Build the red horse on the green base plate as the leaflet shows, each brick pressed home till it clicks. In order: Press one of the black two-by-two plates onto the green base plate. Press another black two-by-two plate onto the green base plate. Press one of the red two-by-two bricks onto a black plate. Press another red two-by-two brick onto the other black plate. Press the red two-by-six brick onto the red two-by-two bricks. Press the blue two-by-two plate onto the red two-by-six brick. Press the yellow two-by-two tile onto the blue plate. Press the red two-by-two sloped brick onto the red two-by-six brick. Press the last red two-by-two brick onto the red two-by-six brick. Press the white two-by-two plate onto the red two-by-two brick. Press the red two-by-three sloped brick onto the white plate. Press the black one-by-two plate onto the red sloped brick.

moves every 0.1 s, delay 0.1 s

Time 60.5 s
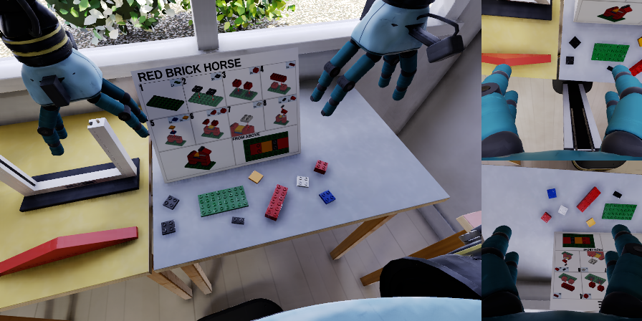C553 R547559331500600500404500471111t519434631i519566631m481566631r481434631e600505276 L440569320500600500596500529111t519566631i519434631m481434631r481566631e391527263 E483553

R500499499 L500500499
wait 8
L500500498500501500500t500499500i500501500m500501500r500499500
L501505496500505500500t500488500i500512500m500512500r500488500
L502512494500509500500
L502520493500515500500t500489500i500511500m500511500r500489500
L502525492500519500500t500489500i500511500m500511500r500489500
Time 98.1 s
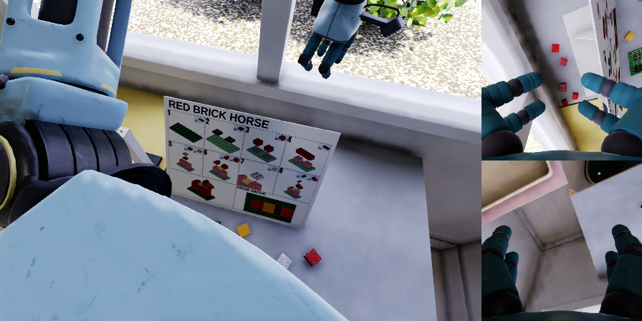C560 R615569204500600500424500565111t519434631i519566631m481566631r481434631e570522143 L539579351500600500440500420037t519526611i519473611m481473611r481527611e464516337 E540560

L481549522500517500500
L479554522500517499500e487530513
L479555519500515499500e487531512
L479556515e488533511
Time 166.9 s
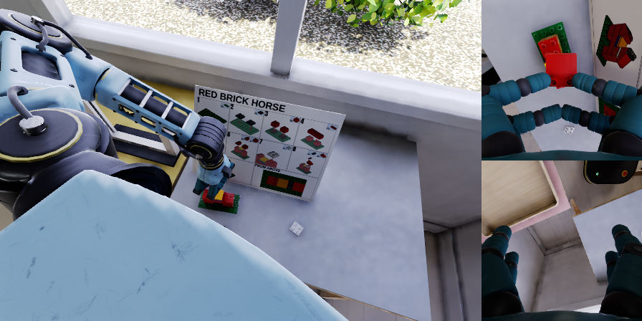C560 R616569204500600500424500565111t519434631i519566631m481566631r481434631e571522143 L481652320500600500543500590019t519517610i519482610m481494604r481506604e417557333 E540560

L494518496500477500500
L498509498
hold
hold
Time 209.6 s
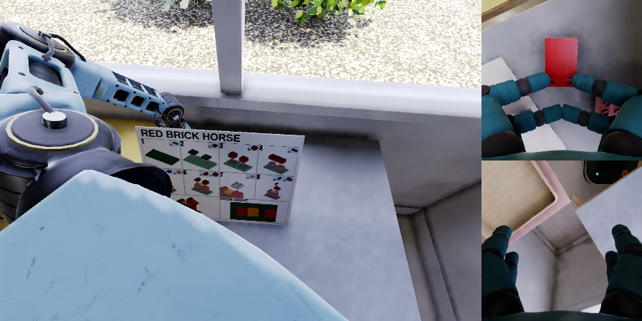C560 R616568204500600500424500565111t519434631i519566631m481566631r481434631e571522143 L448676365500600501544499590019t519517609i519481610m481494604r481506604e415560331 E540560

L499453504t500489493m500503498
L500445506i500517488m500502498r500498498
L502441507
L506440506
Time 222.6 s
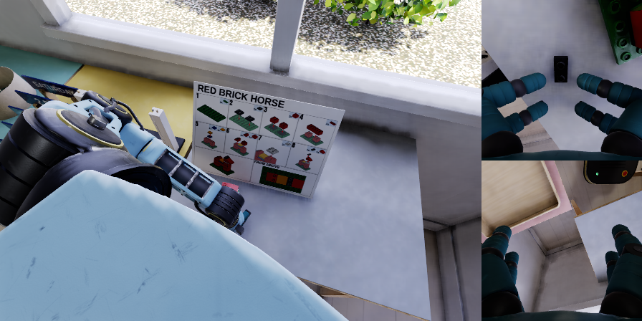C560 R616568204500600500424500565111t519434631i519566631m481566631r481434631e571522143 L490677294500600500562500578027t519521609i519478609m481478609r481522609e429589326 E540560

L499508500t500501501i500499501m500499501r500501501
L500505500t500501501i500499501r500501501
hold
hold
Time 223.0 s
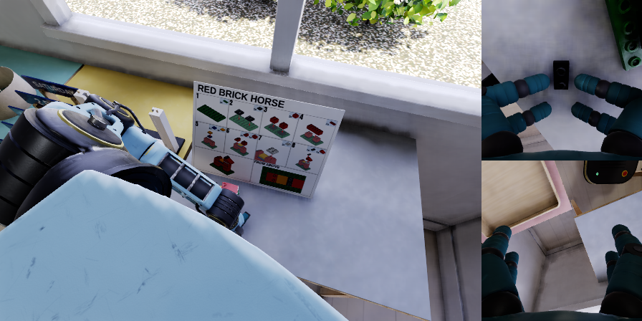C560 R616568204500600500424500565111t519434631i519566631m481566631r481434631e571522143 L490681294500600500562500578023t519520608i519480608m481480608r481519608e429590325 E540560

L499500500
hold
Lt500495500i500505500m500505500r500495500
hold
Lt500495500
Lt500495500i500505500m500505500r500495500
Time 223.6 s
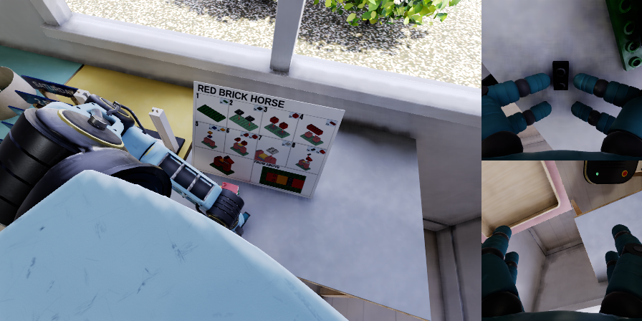C560 R616568204500600500424500565111t519434631i519566631m481566631r481434631e571522143 L490681294501600500562500578019t519517609i519482609m481482609r481518609e429590325 E540560

Lt500495500i500505500m500504500r500495500
Lt500495500m500504500
Lt500495500i500505500m500504500r500495500
Lt500495500i500505500m500504500r500495500
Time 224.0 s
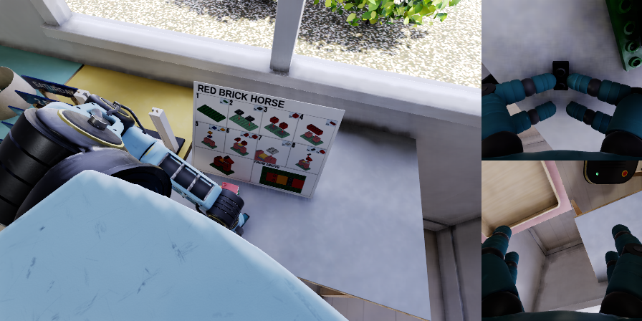C560 R616568204500600500424500565111t519434631i519566631m481566631r481434631e571522143 L490681294501600500562500578008t519511609i519487609m481487609r481512609e429590325 E540560

Lt500497500i500502500m500504500
Lt500500499i500500499m500504501r500495501
Li500500499m500504500r500496500
Lm500505500
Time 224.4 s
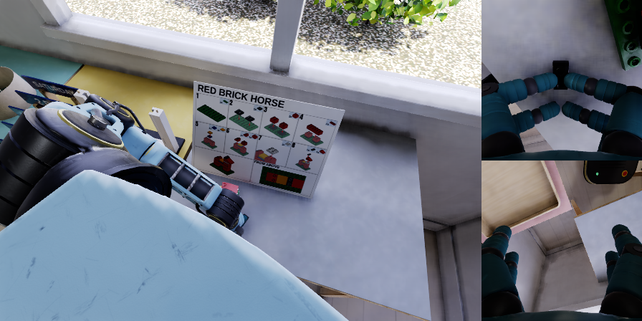C560 R616568204500600500424500565111t519434631i519566631m481566631r481434631e571522143 L490681294500600500562500578005t519510610i519488610m481491609r481508609e429590325 E540560

Lt500498499i500502499m500501499r500499499
Lt500496498i500505497m500503497r500497497
hold
hold
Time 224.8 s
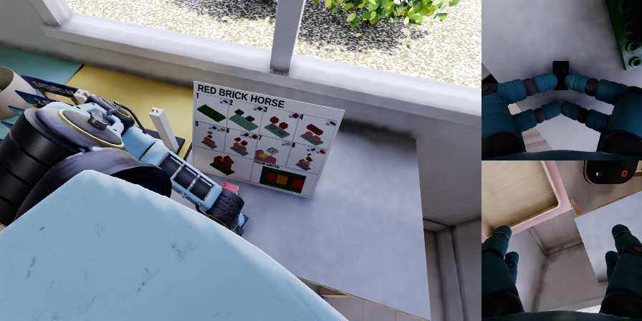C560 R616568204500600500424500565111t519434631i519566631m481566631r481434631e571522143 L490681294500600500562500578005t519510609i519488609m481493609r481506609e429590325 E540560

hold
L499499500
L499497500
L499491500
L500485500500502500500
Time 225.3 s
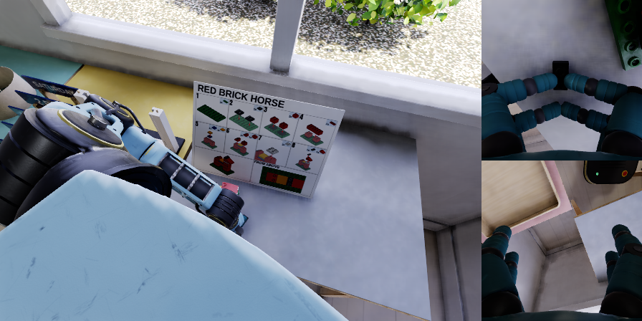C560 R616568204500600500424500565111t519434631i519566631m481566631r481434631e571522143 L490680294500600500562500578005t519510609i519488609m481493608r481506608e429590325 E540560

L499475501500510500500
L499466502500521500500e497483511
L498459505500529500500e496477514
L497457509501533501500
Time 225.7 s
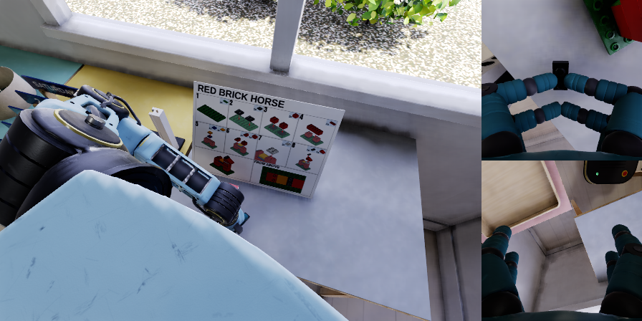C560 R616568204500600500424500565111t519434631i519566631m481566631r481434631e571522143 L490671295501600500573499568005t519510609i519488609m481493608r481506608e428587327 E540560

L495458515500534501500
L494460521500535501500
L492464528500535500500
L491469533500535500500
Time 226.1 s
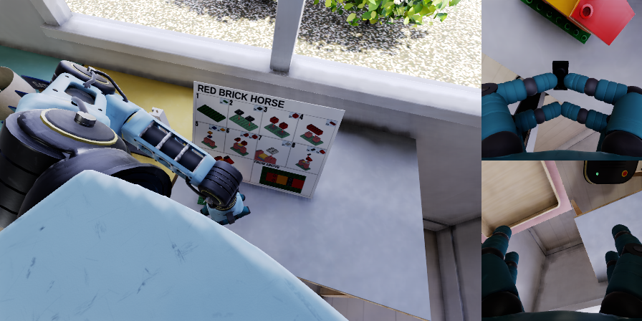C560 R616568204500600500424500565111t519434631i519566631m481566631r481434631e571522143 L489656300500600500595500533005t519509609i519488609m481493608r481506608e425577332 E540560

L491474535500534500500
L492479534500531501500
L494491526500523500500
L496502517500515500500
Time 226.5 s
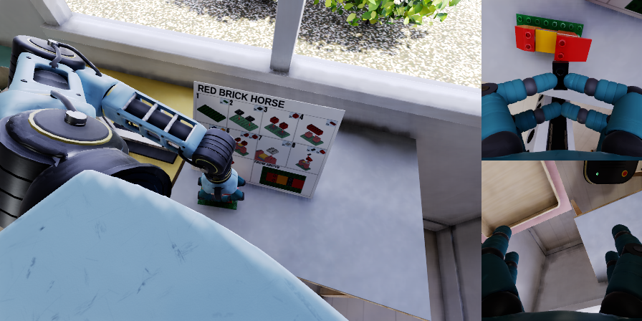C560 R616568204500600500424500565111t519434631i519566631m481566631r481434631e571522143 L486647312500600500600500493005t519509609i519488609m481493608r481506608e418565332 E540560

L497506509
hold
hold
hold
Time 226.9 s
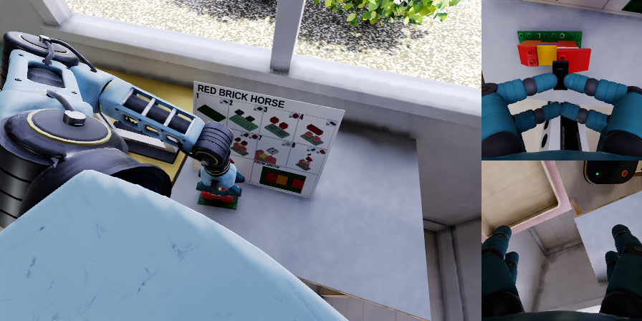C560 R616568204500600500424500565111t519434631i519566631m481566631r481434631e571522143 L485649315501600500599499484005t519509609i519488609m481493608r481506608e417564332 E540560

L501507499501500501500
L502513499
L502517499
L501515499500500501500
L499511500
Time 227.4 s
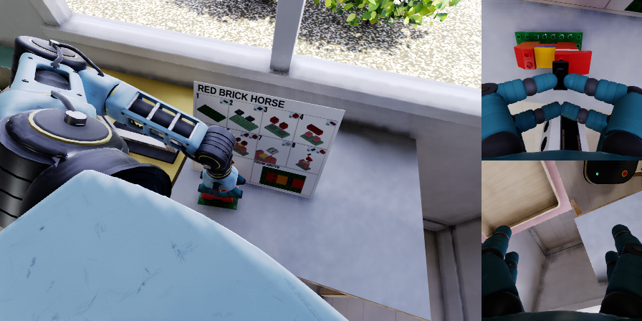C560 R616568204500600500424500565111t519434631i519566631m481566631r481434631e571522143 L486652315499600501599501484005t519509609i519488609m481493608r481506608e419566332 E540560

L499506500
L499504500
L500503499
L500503499
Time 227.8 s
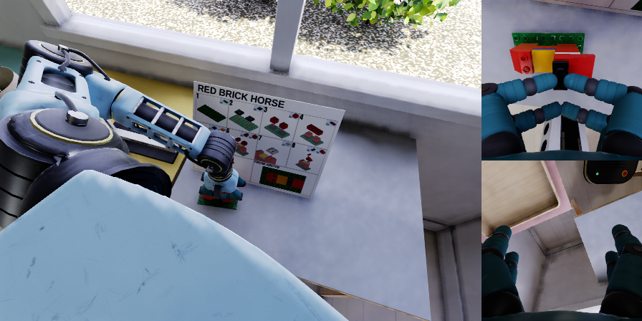C560 R616568204500600500424500565111t519434631i519566631m481566631r481434631e571522143 L486655315499600501599501484005t519509609i519488609m481493608r481506608e420568333 E540560

L499503500
L499504500
L499506500
L499507500
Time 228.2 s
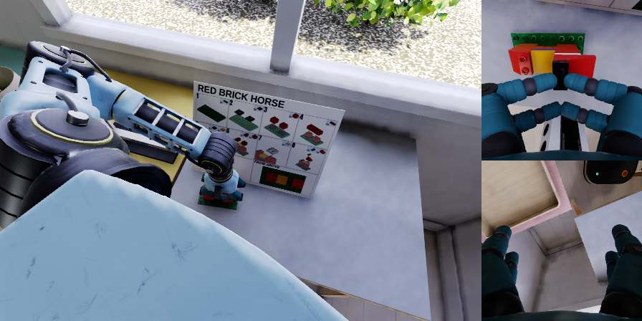C560 R616568204500600500424500565111t519434631i519566631m481566631r481434631e571522143 L486656315499600501599501484005t519509609i519488609m481493608r481506608e420568333 E540560

L499507500
hold
hold
hold
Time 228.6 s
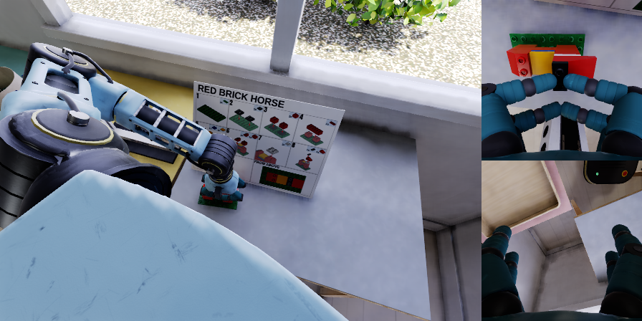C560 R616568204500600500424500565111t519434631i519566631m481566631r481434631e571522144 L486657316499600501599501484005t519509608i519487608m481493608r481506608e420569333 E540560

L498501500t500498500i500504499m500502499r500498499
L498498500t500499500i500501500m500501500r500499500
L498497500t500501500i500499500m500499500r500501500
L499495500t500503500i500496500m500497500r500503500
L499485501t500506500i500494500m500495500r500505500
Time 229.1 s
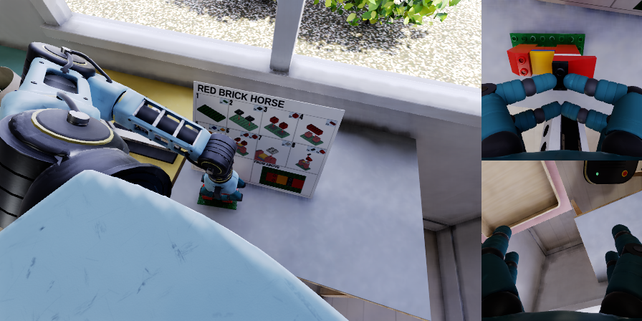C560 R616568204500600500424500565111t519434631i519566631m481566631r481434631e571522143 L486657315499600501599501484006t519509609i519487609m481493609r481506609e420569332 E540560

L498476504t500515501i500486503m500483501r500518501
L492471519t500523510i500478515m500473510r500528510
L484471536i500482510
L473470547t500513507
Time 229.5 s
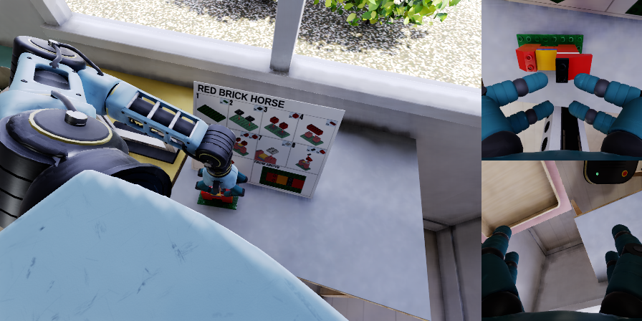C560 R616568204500600500424500565111t519434631i519566631m481566631r481434631e571522143 L485650318499600501599501484032t519523611i519475613m481479611r481520612e417564332 E540560

L464469550
L456468543500500499500
L451469534
L451473525e471467462
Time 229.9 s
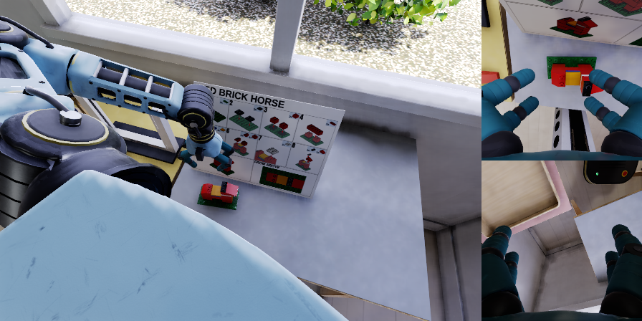C560 R616568204500600500424500565111t519434631i519566631m481566631r481434631e571522143 L474639334499600500599501484056t519536618i519464619m481464618r481536619e406551325 E540560

L455477518e477473464
L463482511
L471487507
L482492504
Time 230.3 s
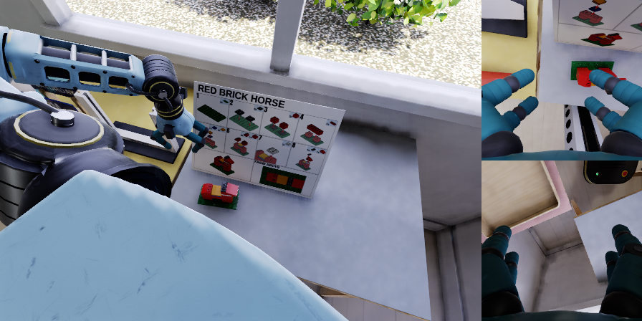C560 R616568204500600500424500565111t519434631i519566631m481566631r481434631e571522143 L458630342500600501599500484056t519536618i519464619m481464619r481536619e398540312 E540560

hold
hold
hold
L500500500
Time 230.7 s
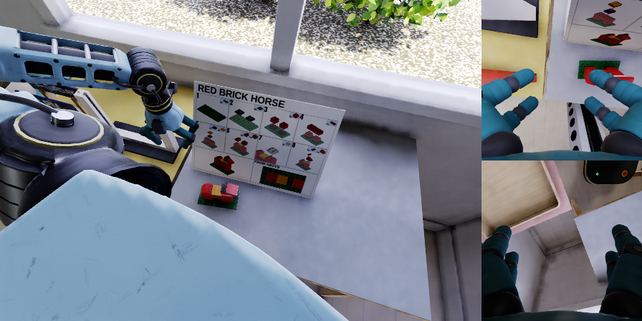C560 R616568204500600500424500565111t519434631i519566631m481566631r481434631e571522143 L454628343500600501599500484056t519536618i519464619m481464619r481536619e396537308 E540560

hold
hold
hold
hold
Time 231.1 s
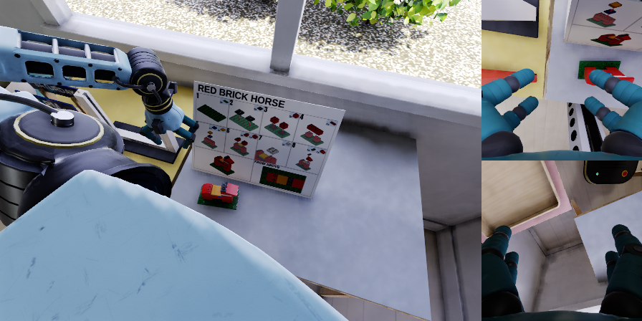C560 R616568204500600500424500565111t519434631i519566631m481566631r481434631e571522143 L454628343500600501599500484056t519536618i519464619m481464619r481536619e396537309 E540560

hold
hold
hold
hold
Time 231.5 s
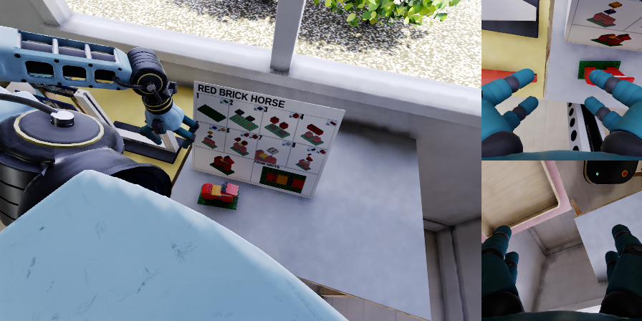C560 R616568204500600500424500565111t519434631i519566631m481566631r481434631e571522143 L454628343500600501599500484056t519536618i519464619m481464619r481536619e396537309 E540560

done
